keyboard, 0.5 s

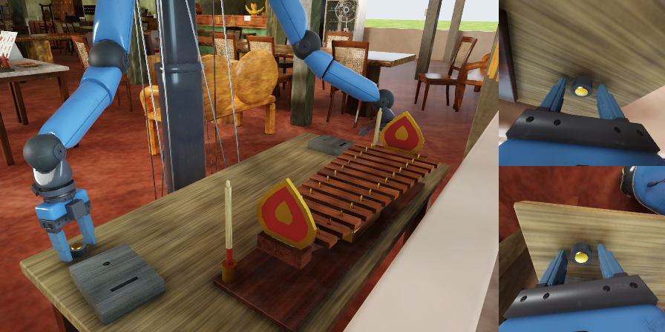R -378 486 663, 14 99 -6, 39 0 92, 58. L 526 485 1178, 32 94 -13, 39 0 92, 58. Base. Camera 503, 0 40 92, 100 -1 0

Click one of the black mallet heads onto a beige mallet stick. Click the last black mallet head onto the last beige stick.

R> f1 x40 L> f1 x40
